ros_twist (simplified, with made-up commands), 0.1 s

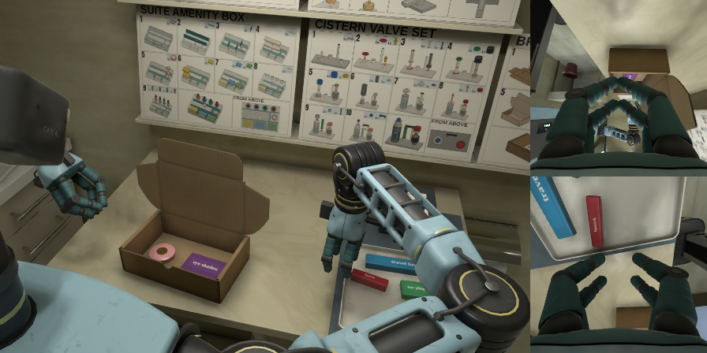R 506 -297 87, 0 1 -100, -98 18 1, 35, tips 18 -25 131, 19 26 131, -19 26 131, -19 -26 131. L 481 206 134, -11 -69 -71, 99 -15 -1, 0, tips 18 6 131, 19 -8 130, -19 -7 130, -19 6 130. Base. Camera -146 -289 690, 82 18 -55, 24 -97 2

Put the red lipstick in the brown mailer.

right_twist: {linear: {x: 0.051, y: -0.150, z: -0.016}, angular: {x: 0.00, y: 0.00, z: 0.00}}
right_gripper: {position: 0.035}
right_thumb: {thumb_x: 0.000, thumb_y: 0.000, thumb_z: 0.000}
right_index: {index_x: 0.000, index_y: 0.000, index_z: 0.000}
right_middle: {middle_x: 0.000, middle_y: 0.000, middle_z: 0.000}
right_ring: {ring_x: 0.000, ring_y: 0.000, ring_z: 0.000}
left_twist: {linear: {x: 0.000, y: 0.000, z: 0.000}, angular: {x: 0.00, y: 0.00, z: 0.00}}
left_gripper: {position: 0.000}
left_thumb: {thumb_x: 0.000, thumb_y: 0.000, thumb_z: 0.000}
left_index: {index_x: 0.000, index_y: 0.000, index_z: 0.000}
left_middle: {middle_x: 0.000, middle_y: 0.000, middle_z: 0.000}
left_ring: {ring_x: 0.000, ring_y: 0.000, ring_z: 0.000}
cmd_vel: {linear: {x: 0.000, y: 0.000}, angular: {z: 0.00}}
